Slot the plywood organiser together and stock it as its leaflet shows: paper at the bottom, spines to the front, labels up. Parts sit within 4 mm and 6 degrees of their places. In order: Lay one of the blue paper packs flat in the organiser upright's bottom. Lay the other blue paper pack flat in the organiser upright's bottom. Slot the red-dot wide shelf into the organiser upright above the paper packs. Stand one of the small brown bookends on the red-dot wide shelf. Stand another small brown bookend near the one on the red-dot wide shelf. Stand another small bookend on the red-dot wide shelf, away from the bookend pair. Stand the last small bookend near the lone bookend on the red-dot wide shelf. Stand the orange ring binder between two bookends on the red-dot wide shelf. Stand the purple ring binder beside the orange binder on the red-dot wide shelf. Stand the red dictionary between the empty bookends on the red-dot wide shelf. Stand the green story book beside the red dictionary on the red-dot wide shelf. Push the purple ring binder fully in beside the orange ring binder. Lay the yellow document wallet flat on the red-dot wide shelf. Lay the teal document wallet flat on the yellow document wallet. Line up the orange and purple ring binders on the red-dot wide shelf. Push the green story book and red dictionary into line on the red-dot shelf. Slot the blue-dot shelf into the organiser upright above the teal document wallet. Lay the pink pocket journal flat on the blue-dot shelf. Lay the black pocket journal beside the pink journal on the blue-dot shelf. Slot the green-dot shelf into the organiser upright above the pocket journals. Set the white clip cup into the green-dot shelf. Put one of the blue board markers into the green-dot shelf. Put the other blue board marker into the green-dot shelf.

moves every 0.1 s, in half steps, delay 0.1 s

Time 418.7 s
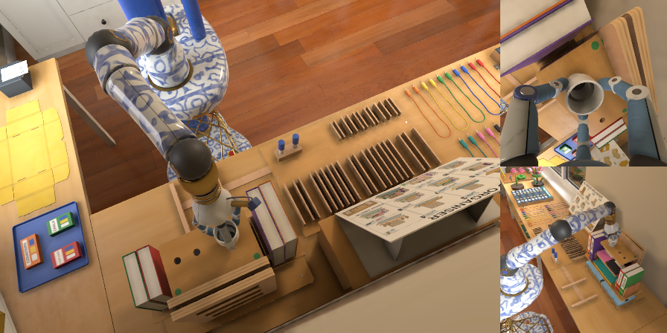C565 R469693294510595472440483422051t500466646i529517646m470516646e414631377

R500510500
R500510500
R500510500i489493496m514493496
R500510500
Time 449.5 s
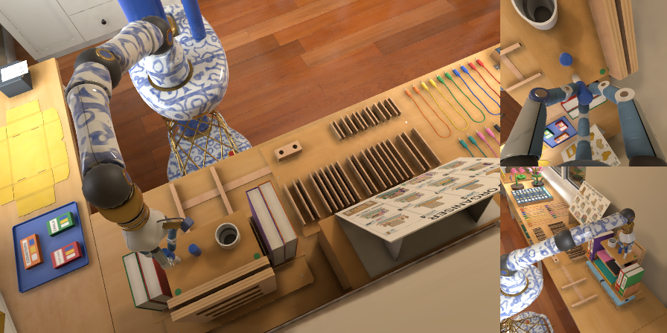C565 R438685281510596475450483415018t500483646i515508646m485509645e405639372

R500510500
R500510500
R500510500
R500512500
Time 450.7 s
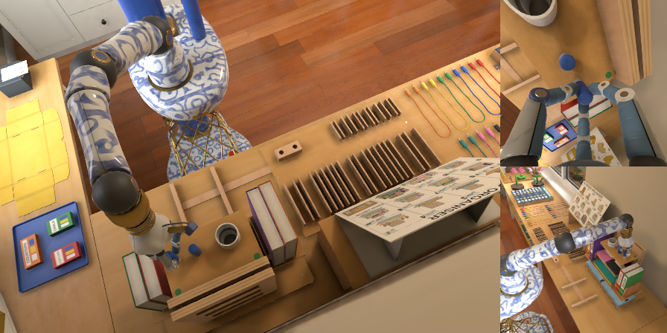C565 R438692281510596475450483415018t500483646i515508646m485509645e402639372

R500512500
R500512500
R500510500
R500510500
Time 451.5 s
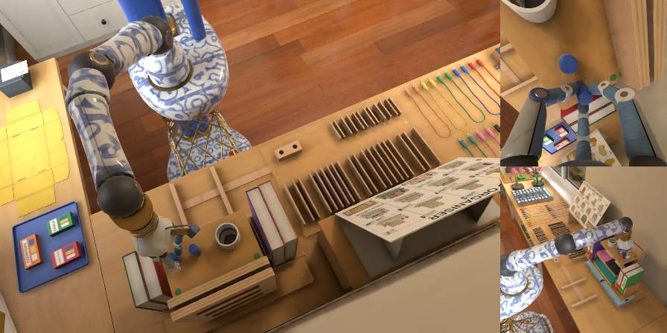C565 R438698281510596475450483415018t500483646i515508646m484509645e400640372

R500510500
R500500500
hold
hold
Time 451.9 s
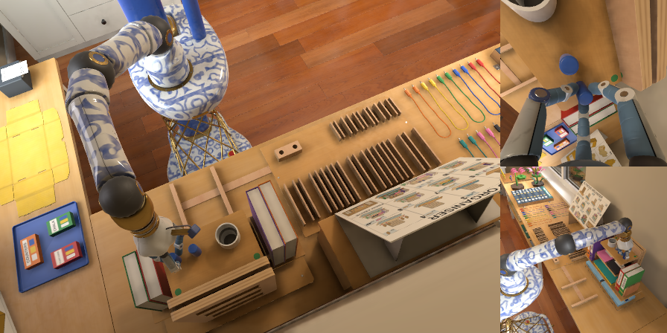C565 R438698281510596475450483415018t500483646i515508646m485509645e400640372

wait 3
Rt500507497i492496496m508495496
Rt500502499i498499499m502499499
Rt500499500i501500500m499500500
R498500499t500499500i501500500m499500500
Rt500498500i501501500m498501500
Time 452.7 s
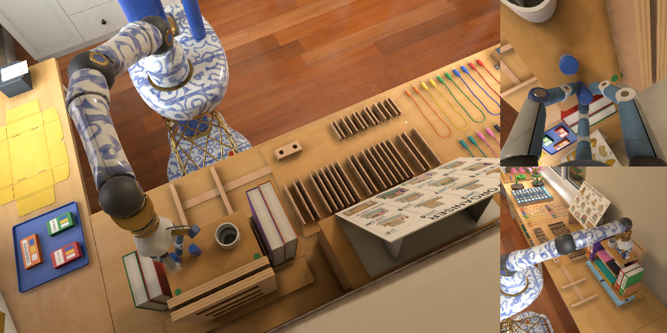C565 R438698281510596475450483415021t500481646i516509646m484509645e400640372

Rt500498500i502501500m498501500
Rt500494500i505503500m495503500
Ri505503500
Rt500496500m496502501
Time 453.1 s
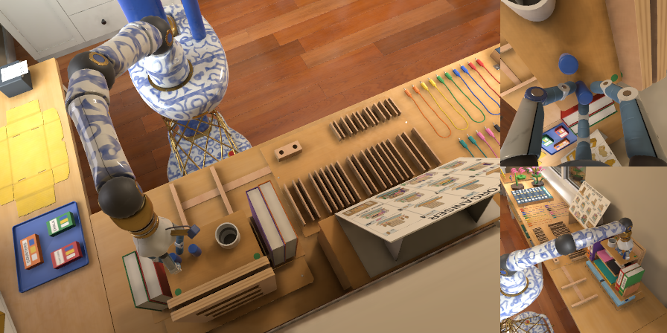C565 R438698281510596475450483415029t500477646i519511646m481511645e400641372

hold
Rt500499501i502501501m498501501
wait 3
R499474502
R497448507
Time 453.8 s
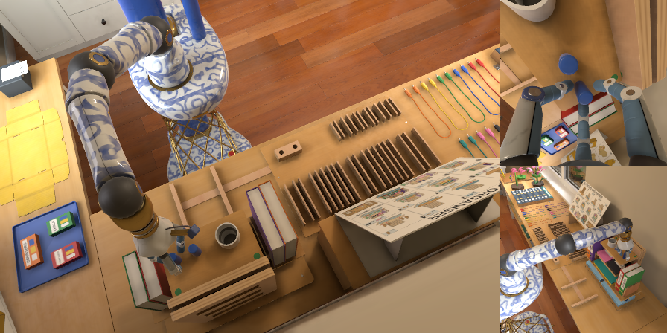C565 R438698281510596475450483415036t500474647i523513647m477513646e400641372

R489440530
R477448553
R465458577
R463468588
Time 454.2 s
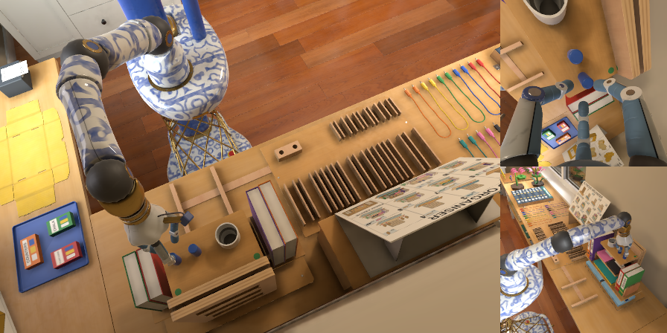C565 R436689285510596475450483415036t500474647i523513647m477513646e397633377

R462476590
R464480585502500501500
R471484568
R479488550e491470548
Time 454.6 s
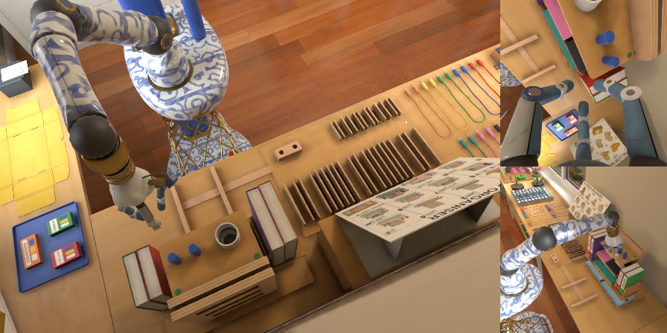C565 R428682304510596474449483416036t500474647i523513647m477513646e386620394

R489494526
hold
R500500500
hold
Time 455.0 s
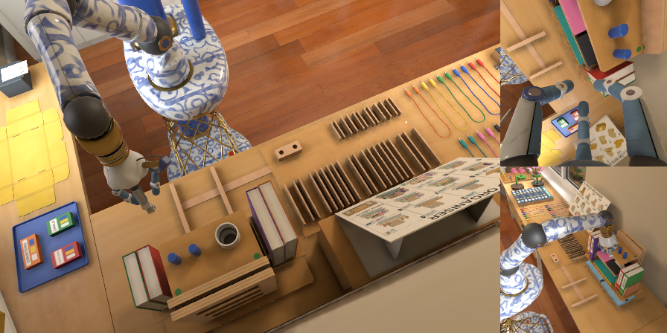C565 R425680311510596475449483415036t500474647i523513647m477513646e385615401

hold
hold
hold
hold
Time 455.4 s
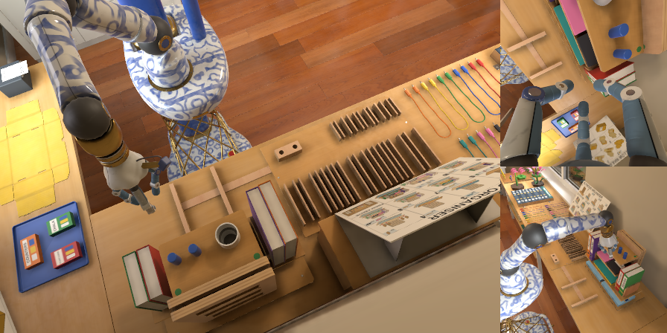C565 R425680311510596475449483415036t500474647i523513647m477513646e385615401

hold
hold
hold
hold
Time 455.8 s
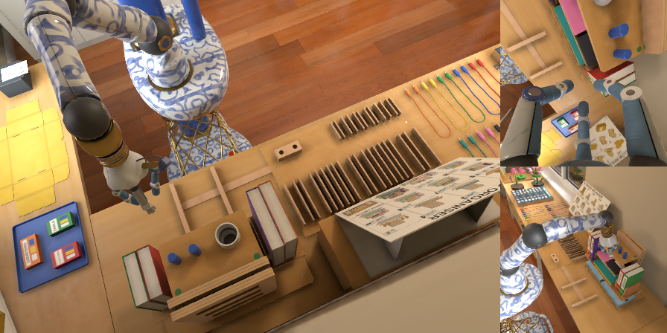C565 R425680311510596475449483415036t500474647i523513647m477513646e385616401

done
